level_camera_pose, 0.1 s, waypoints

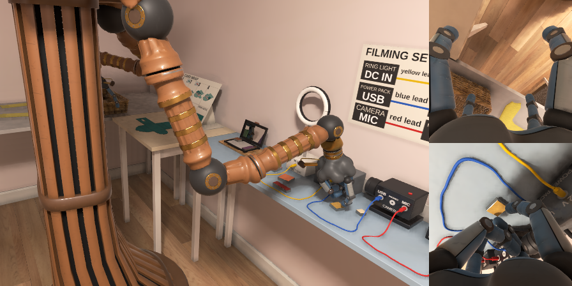R 467 558 995, 32 94 12, 89 -34 32, 0, tips 0 32 116, 27 0 179, 0 -7 151, -27 0 179. L -648 493 1815, 0 100 0, 44 0 -90, 195, tips 0 110 179, 110 0 179, 0 -110 179, -110 0 179. Camera 599, 2 35 94, 100 -5 0
R617640499532594512589466532000t500500500i500500500m500500500r500500500 L338623704500600500544500410195t500500500i500500500m500500500r500500500

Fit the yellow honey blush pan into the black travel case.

R616642499532594511589466531001t500501502i501500500m500496497
